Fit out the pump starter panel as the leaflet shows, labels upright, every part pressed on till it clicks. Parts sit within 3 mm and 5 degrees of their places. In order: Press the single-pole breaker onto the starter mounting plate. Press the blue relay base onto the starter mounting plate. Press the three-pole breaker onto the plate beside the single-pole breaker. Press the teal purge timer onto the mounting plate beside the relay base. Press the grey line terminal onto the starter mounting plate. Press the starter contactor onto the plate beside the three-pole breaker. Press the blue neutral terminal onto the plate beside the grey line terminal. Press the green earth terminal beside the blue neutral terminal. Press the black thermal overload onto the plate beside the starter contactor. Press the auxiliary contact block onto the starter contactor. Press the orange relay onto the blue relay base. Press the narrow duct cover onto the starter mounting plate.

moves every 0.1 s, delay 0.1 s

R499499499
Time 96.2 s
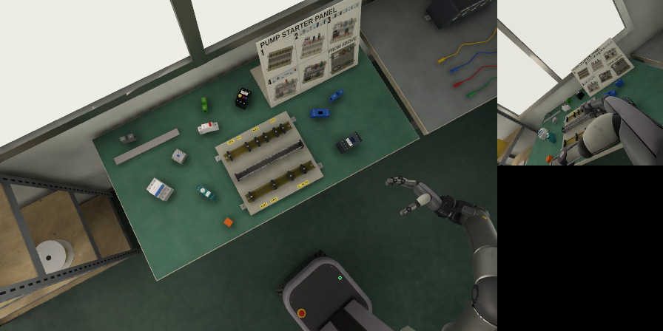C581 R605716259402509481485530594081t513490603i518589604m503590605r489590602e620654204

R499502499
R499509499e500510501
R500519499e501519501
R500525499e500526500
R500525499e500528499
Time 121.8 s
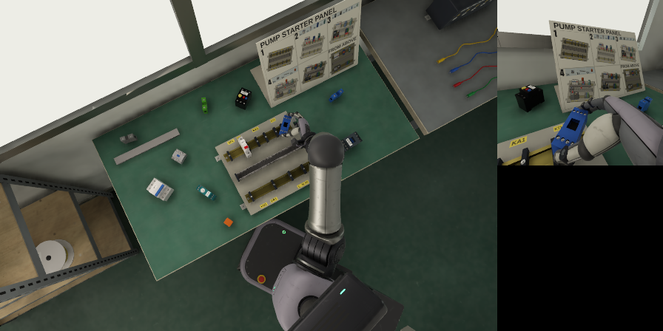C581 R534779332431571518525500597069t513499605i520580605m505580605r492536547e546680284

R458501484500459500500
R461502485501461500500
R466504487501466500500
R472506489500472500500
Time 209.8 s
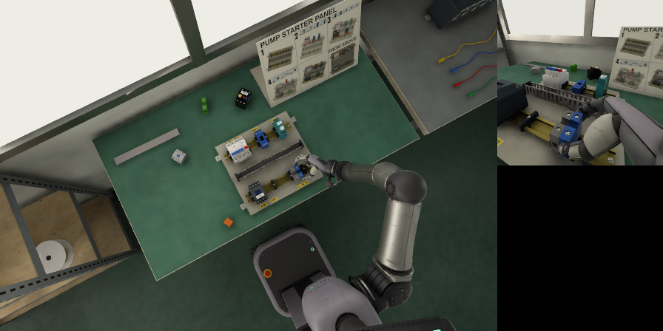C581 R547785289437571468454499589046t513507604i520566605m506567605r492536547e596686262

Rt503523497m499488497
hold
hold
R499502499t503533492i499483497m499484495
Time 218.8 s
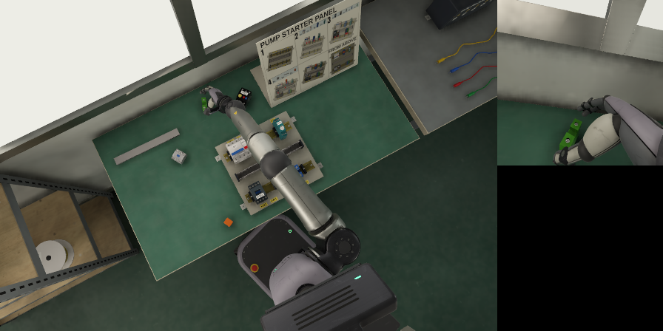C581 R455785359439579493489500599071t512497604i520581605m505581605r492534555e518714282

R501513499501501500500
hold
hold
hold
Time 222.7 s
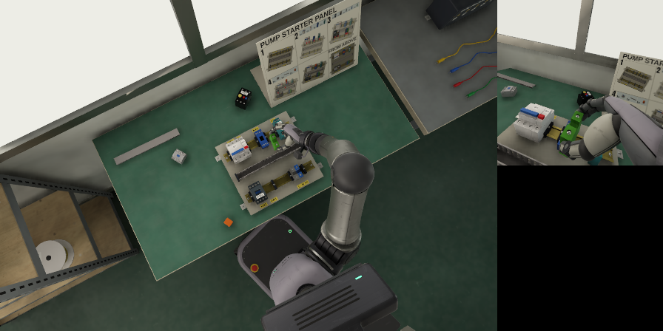C581 R525760311442578479464499593046t512510604i520569605m505569605r492535547e555661268

R558504460499493500500e503506509
R554507463499494500500e507511514
R547511467500495499500
R535518475500496499500
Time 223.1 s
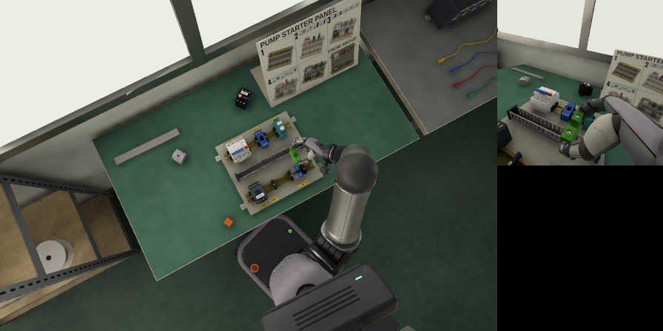C581 R543762299443578474457499591046t512510604i520569605m505569605r492535547e557662270

R523523483
R512522491499498500500
R505517496
R501511498
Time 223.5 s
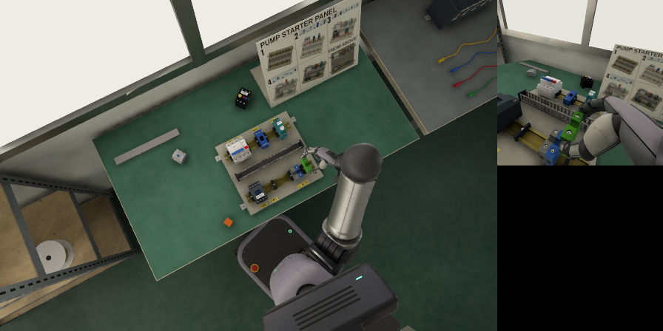C581 R553768292444579473455499589046t512510604i520569605m505569605r492535547e562668276

R500507499
R500504499
hold
hold
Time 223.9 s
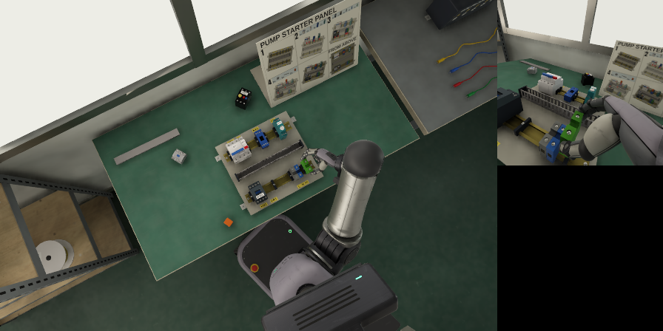C581 R553771292444578472454499589046t512510604i520569605m505569605r492535547e564670278

hold
R499500499
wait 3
R499505499
R499511499
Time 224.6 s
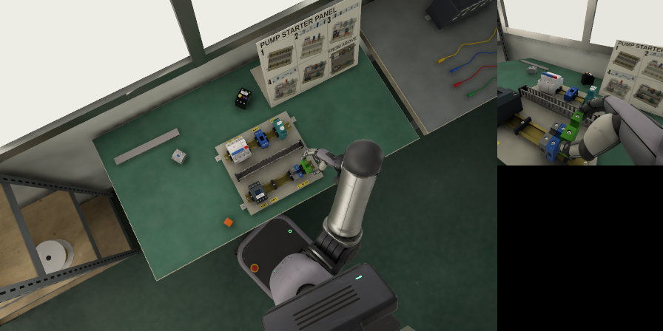C581 R553771292445578472454499589046t512510604i520569605m505569605r492535547e564671278

R499516499
R499519499
R496516498
R493512496
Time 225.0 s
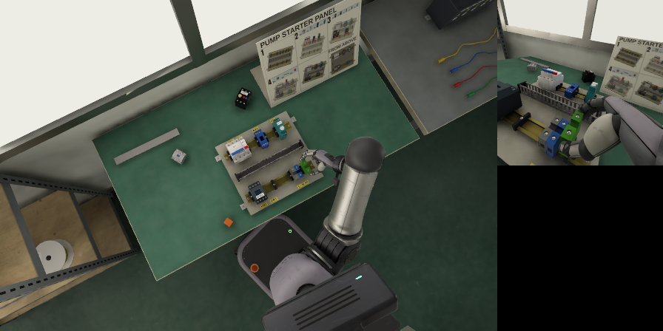C581 R553777292444578472454499589046t512510604i520569605m505569605r492535547e567674281

R493508496
R495505497t503523496r499501499
R497503498
hold
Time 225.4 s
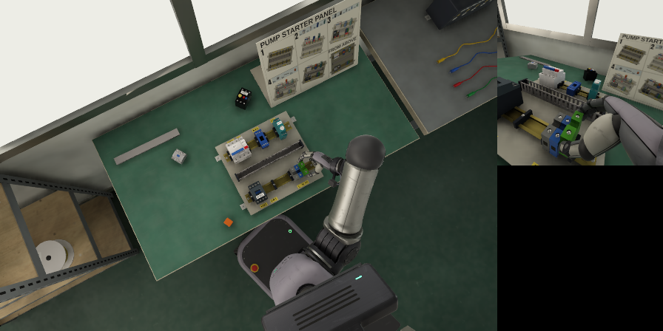C581 R551779291445578472454499589046t513510604i520569605m505569605r491536547e568676283

hold
R499500499
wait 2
Rt500523496m500489498
hold
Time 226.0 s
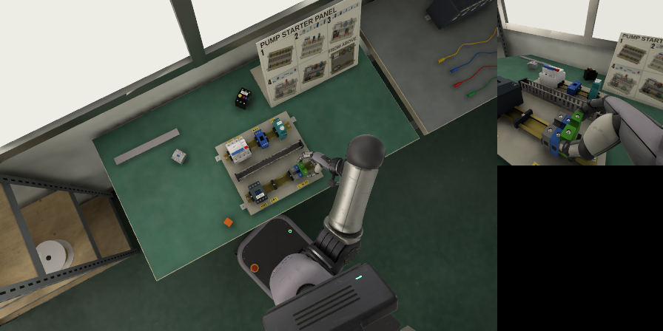C581 R551780291445578472454499589046t514510605i520569605m505569605r491536547e568677283

hold
R499501499501499500500
R499503500501498500500
R499507500
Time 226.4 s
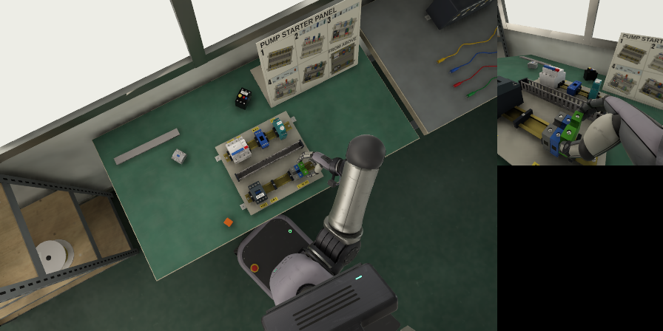C581 R551780291445578472454499589046t512510604i520569605m505569605r491536547e568677283

R499511500
R499513499
R499512499
R500508499
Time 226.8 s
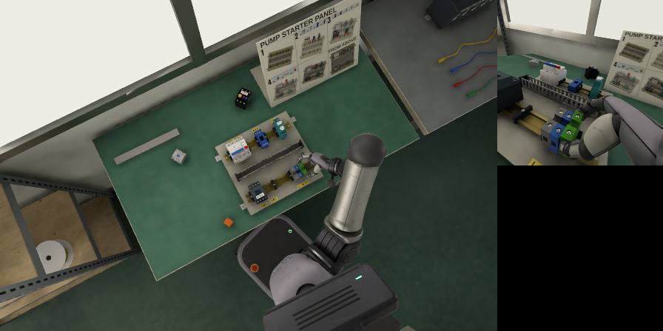C581 R551784291445578471453499588046t513510604i520569605m505569605r491536547e570680285

hold
hold
hold
R499502499t502527494i499486498m500487497
R499504499t503537489i499480497m500482495
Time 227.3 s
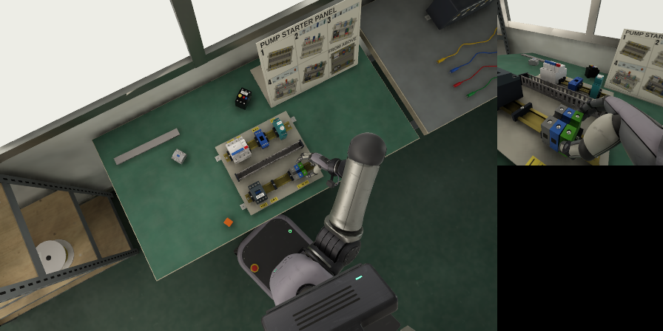C581 R551785291445578472452499588046t513510604i520569605m505569605r491536547e571681285

R498506499t503538488i498480496m499481494
R498507499t503539487i498478496m499480494
R497508498
R497510498
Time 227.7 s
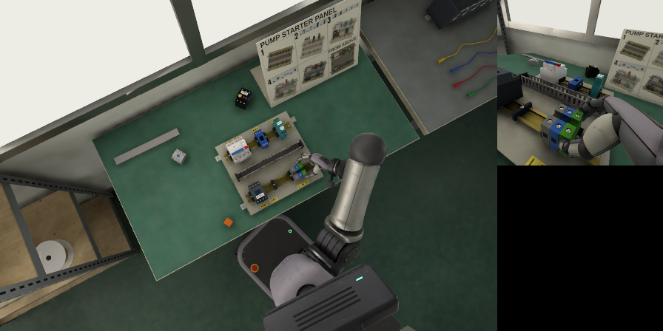C581 R551786291445578472452498588045t516511604i520569605m505568605r491536547e572682286

R497510498
R497510498
R496510498
R497509498
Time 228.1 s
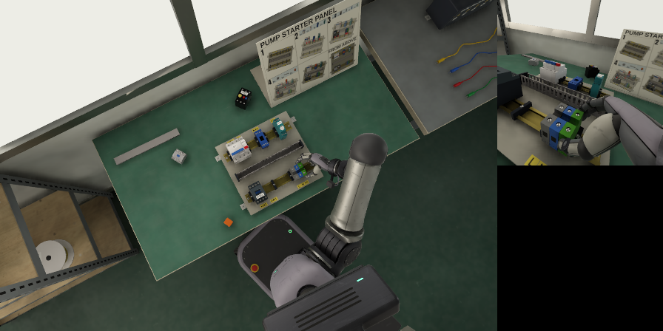C581 R551786291444578472452497588045t517511604i521569605m506568605r491536547e572683286

R497505498
R498500499
R499497499e501495497
R499494499e500494496
hold
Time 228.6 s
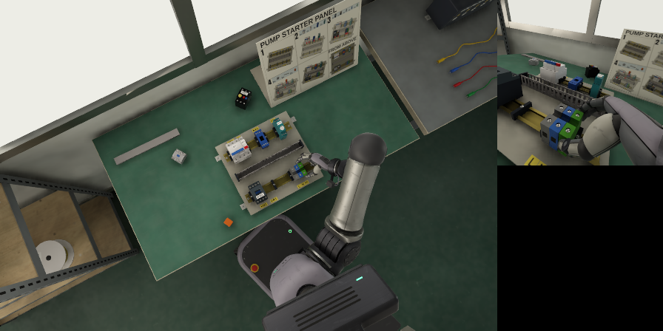C581 R551786291445578472452498588045t516510604i521569605m505568605r491536547e572682286

R500495499
hold
Rt503540487i498479496
hold
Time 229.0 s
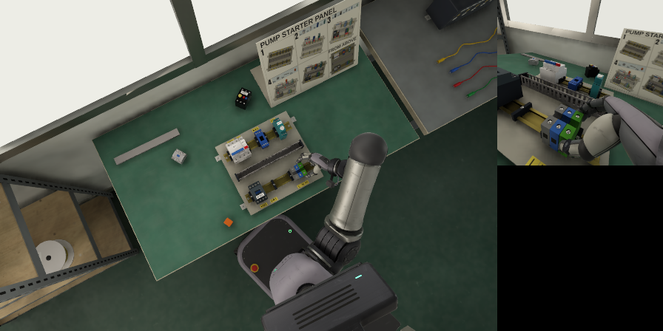C581 R551785291445579472453499588046t514510604i519569605m504568605r491536547e572681285

hold
R500499499t502521496i500489499m500490498
R499501499t501500500i501500500m500499500
Rt500499500i500501500m500501500
Rt500498500i500503500m500503500
R500500499t500498500i500504500m500504500
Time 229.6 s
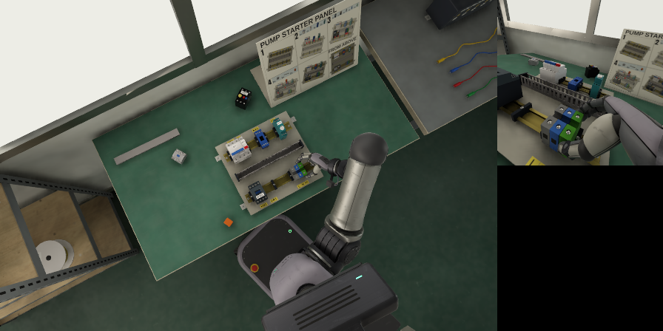C581 R551785291445578472453498588049t514508605i520570605m504569605r491536547e572681285

R500498499t500491499i500508500m500508500r500499502
R500488499t499486499i500514500m501515500r500499504
R498476501t499485499i500512500m501516500r500499504
R491465510500504501500i500508499m501510500r501499505
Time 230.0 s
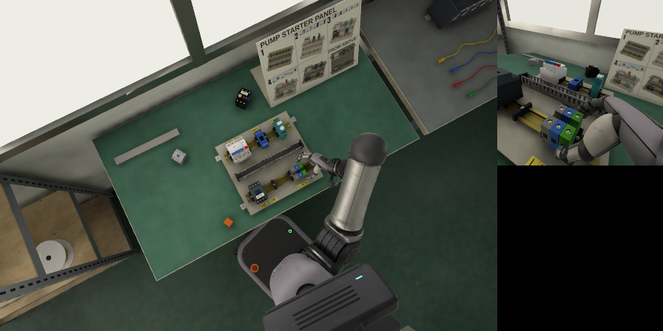C581 R551785291445578471452499588068t513499604i519580606m504579605r491535548e572681285

R483459520500508501500t500496500m500503500r501499504
R472462534499513502500r500499504
R465469544499517502500t500501500
R459477551499520502500
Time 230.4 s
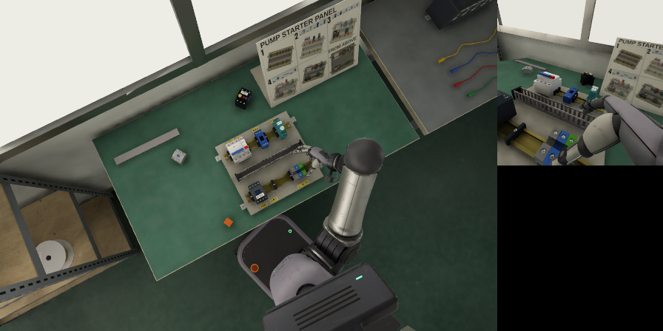C581 R547773296443578475458499591081t513490603i520588605m505588606r492534554e564671279

R457481555499521503500
R456485556499522503500
R455487556500522503500
R454489556500522503500
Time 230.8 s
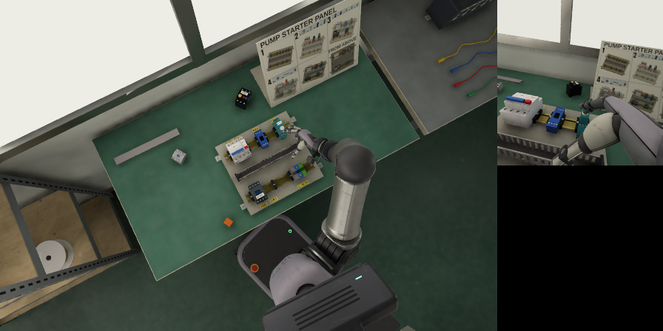C581 R534767314436576487479499598081t513491603i520588605m505588606r491534555e557666274

R454490556500522503500
R454492557500522503500
R454493557500523503500
R454494557500523503500
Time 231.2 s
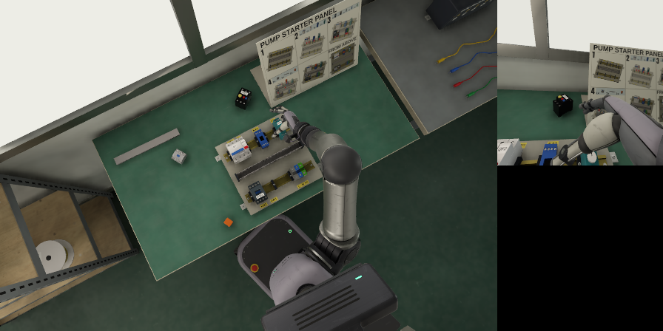C581 R520764333433574502503499600081t513491603i520588605m505588606r491534555e549667274

R454495556501523503500
R453495556501522502500e448528500
R454498553501521502500e447534499
R461507544501518502500e453539501
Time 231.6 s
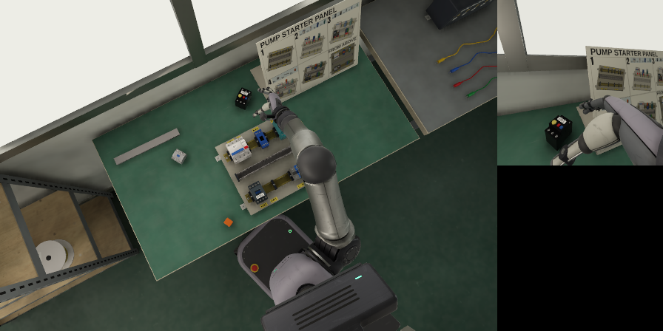C581 R506762352434572519527500596081t513491603i520588605m505588606r491534555e535673275

R470518532501513502500e461541503
R483529519501508501500
R492534509
R497531502
